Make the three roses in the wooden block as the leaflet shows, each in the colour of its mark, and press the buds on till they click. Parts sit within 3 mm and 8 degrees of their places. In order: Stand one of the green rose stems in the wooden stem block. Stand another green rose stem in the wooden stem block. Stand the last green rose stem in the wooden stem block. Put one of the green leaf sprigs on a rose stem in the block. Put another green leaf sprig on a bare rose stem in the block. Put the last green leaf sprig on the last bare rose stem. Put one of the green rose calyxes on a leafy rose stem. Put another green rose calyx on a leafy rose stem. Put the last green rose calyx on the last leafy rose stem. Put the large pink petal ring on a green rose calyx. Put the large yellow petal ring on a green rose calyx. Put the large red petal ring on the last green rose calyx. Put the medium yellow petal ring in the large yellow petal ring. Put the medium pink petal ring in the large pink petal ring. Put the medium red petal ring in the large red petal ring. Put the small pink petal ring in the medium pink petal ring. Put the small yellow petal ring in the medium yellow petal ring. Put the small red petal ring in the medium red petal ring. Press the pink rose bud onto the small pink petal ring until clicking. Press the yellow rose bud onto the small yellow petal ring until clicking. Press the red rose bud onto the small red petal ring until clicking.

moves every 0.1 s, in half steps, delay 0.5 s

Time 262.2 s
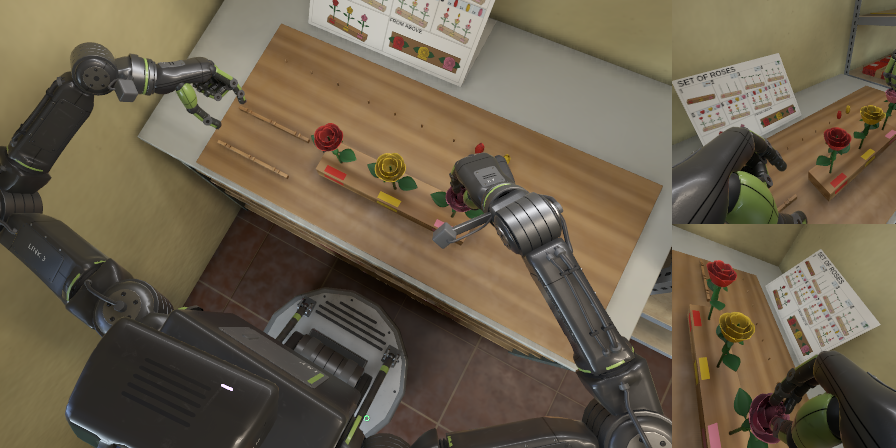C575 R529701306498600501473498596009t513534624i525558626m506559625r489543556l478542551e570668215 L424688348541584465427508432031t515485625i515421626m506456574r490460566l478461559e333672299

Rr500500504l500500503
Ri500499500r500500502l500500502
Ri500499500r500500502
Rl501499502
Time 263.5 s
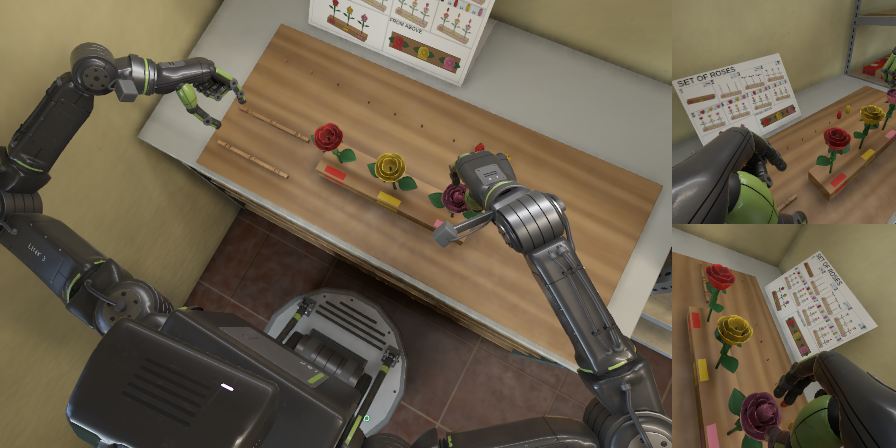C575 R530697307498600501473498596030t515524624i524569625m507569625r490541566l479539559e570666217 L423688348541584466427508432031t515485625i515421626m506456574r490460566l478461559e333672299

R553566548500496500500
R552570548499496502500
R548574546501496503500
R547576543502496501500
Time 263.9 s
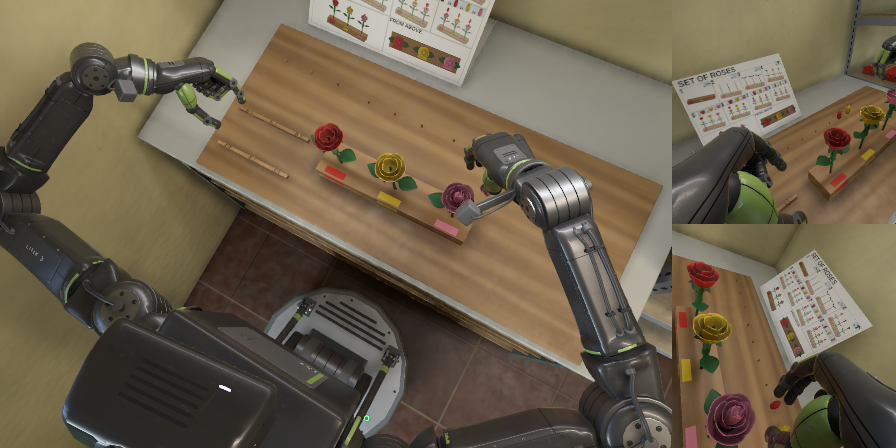C575 R539700316496600499471500596030t515524624i524569625m506569625r490540566l479539559e568668223 L424688348541584465427508432031t515485625i515421626m506456574r490460566l478461559e333672299

R543576537500496500500
R534574532
R521560517e480522528
R507540503
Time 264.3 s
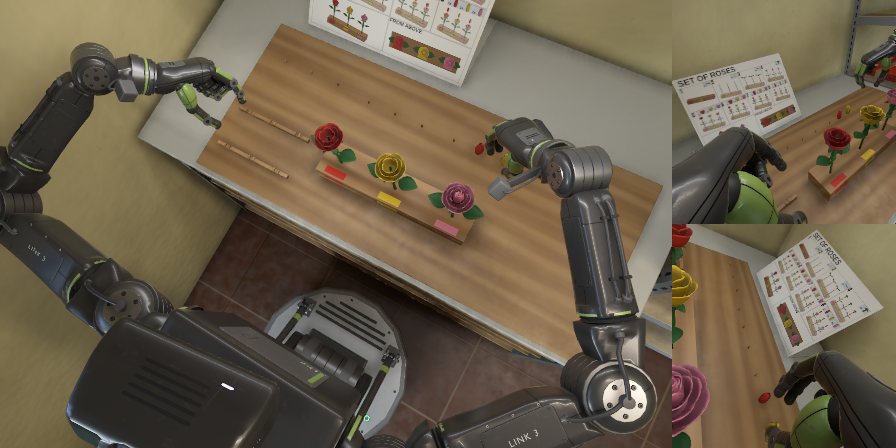C575 R550715327494600498468500595030t515524624i524569625m506569625r490540566l479539559e565676232 L424688348541585466427508432031t515485625i515421626m506456574r490460566l478461559e333672299

R503516499
R499504497
hold
hold
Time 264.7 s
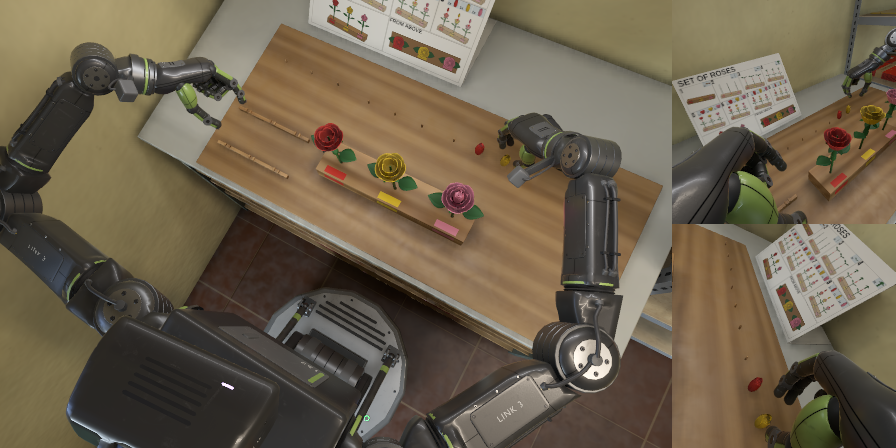C575 R559732335493600497465500594030t515524624i524569625m506569625r490540566l479539559e559683241 L424688348541585466427508432031t515485625i515421626m506456574r490460566l478461559e333671299

R501508503
R501520507499498502500
R501528507
R502530505
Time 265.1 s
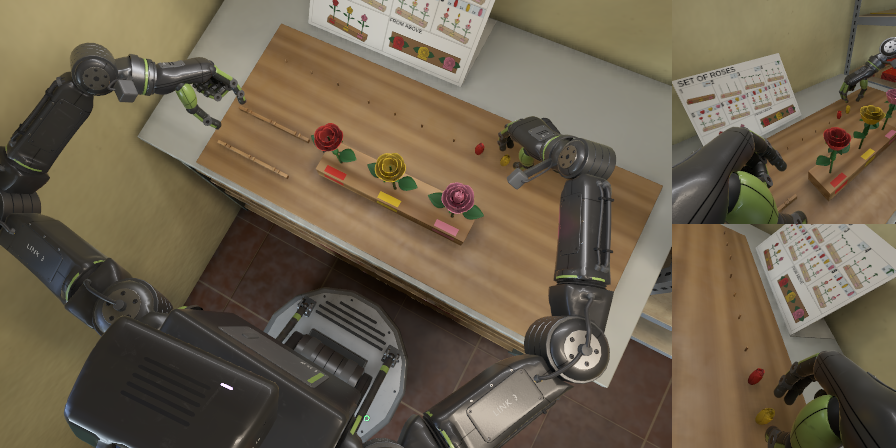C575 R559736335494600498466500594030t515524624i524569625m506569625r490540566l479539559e559684241 L423688348541584466427508432031t515485625i515421626m506456574r490460566l478461559e333671299

R501528503
R501522498
R501510498
R502502496
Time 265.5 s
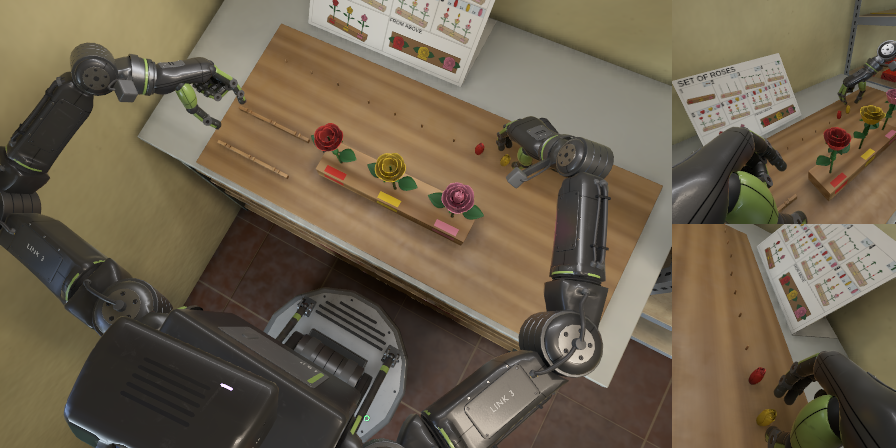C575 R559740337493600497465500594030t515524624i524569625m506569625r490540566l479539559e557686244 L423688348541584466427508432031t515485625i515421626m506456574r490460566l478461559e333671299

hold
Rt500504500i500496500m500495500
hold
Ri500496500
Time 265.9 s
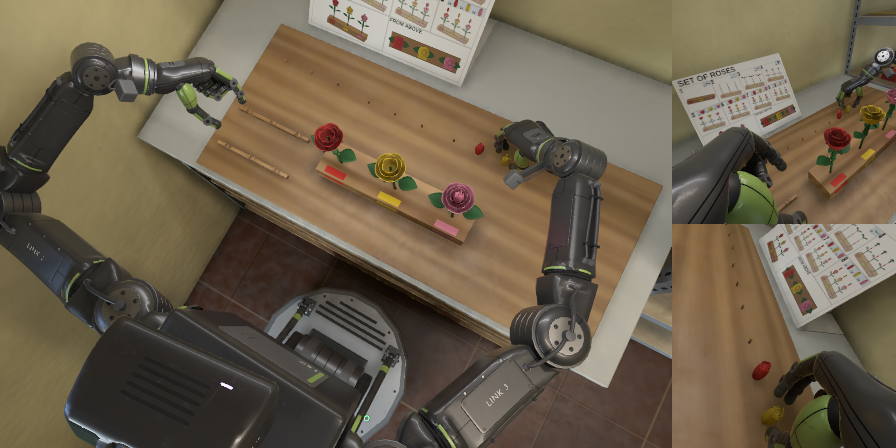C575 R559745338493600497465500594030t515524624i524569625m506569625r490540566l479539559e555689245 L424688348541584466427508432031t515485625i515421626m506456574r490460566l478461559e333671299

Rt500503500i500496500m500495500
Ri500496500m500495500
Rt500503500i500496500m500495500
Ri500495500m500495500
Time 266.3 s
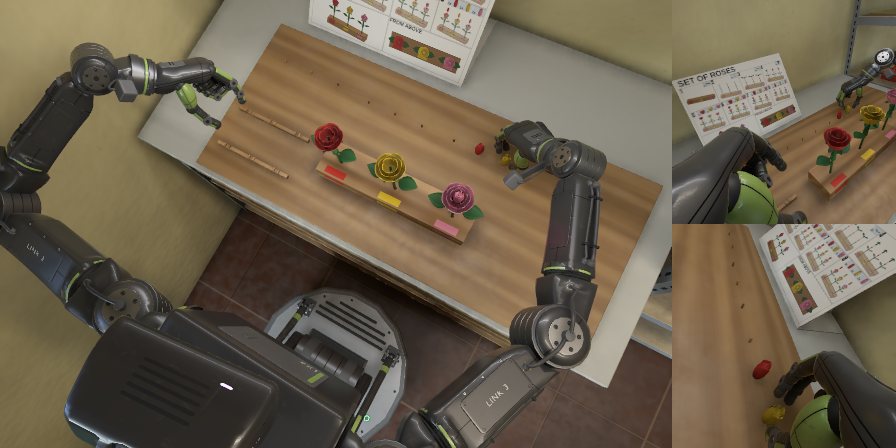C575 R559745338493600497465500594025t515527624i524567625m506566625r490540566l479539559e555689245 L423688348541584466427508432031t515485625i515421626m506456574r490460566l478461559e333671299

Rt500503500i500495500m500495500
Rt500503500i500495500m500495500
Rt500503501i500495500m500495500
Rt500501500i500499500m500499500
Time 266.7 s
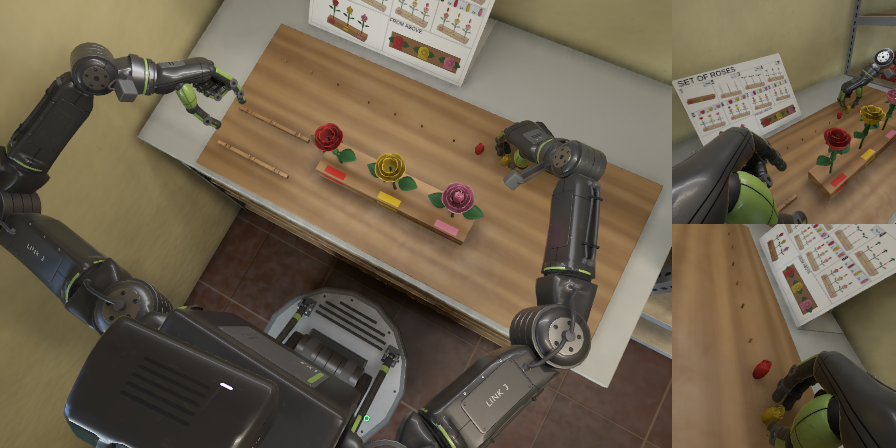C575 R559745338493600497465500594016t515530624i524562625m506560625r490540566l479539559e555689245 L423688348541584466427508432031t515485625i515421626m506456574r490460566l478461559e333671299

Rt501506498i499498499m500498498r500500499l500500499
Rt501511496i499497498m499496497r500500497l500500497
Ri499495498l501500497
Rt501511497i499494498m499494498r500500497
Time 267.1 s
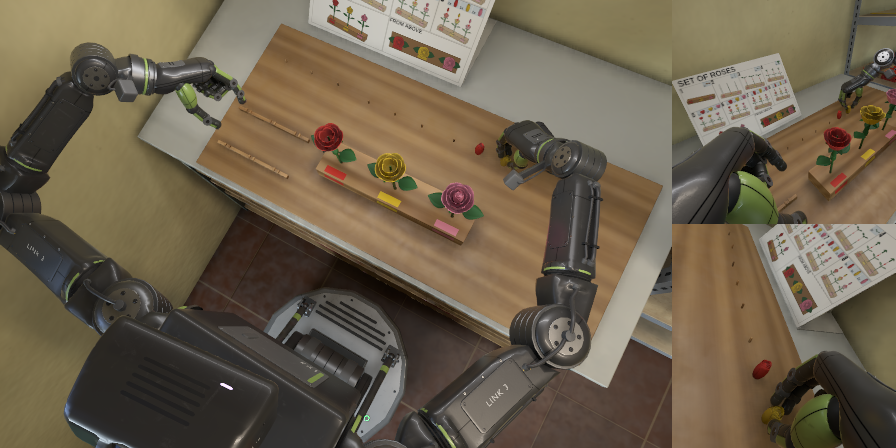C575 R559745338493600497465500594011t515531624i524557626m507556626r490540566l479539559e555689245 L423688348541584466427508432031t515485625i515421626m506456574r490460566l478461559e333671299

Ri499493498r500500497l501501498
Rt501509498l500500498
Rr500500497l500500498
Rr500501497l500500498
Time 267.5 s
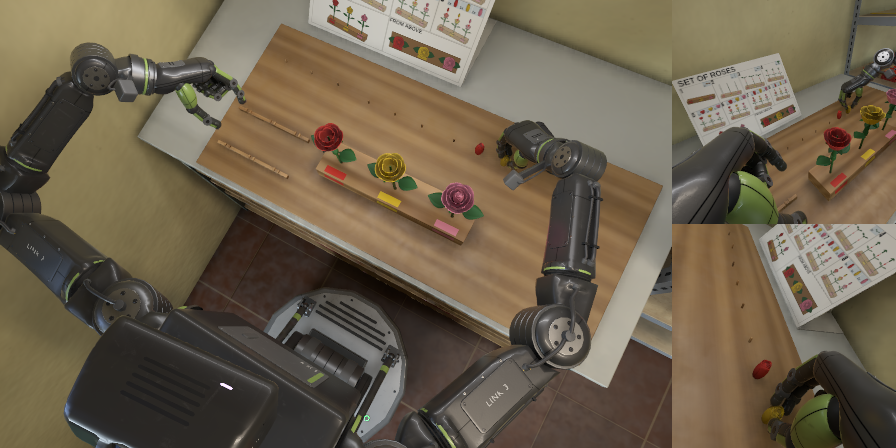C575 R559745338493600497465500594008t515533624i524558625m506556625r490540563l479539557e555689245 L423688348541584466427508432031t515485625i515421626m506456574r490460566l478461559e333671299

R501496498
R499484497t501510497r500501497l500501498
R495466496
R482446492500502500500
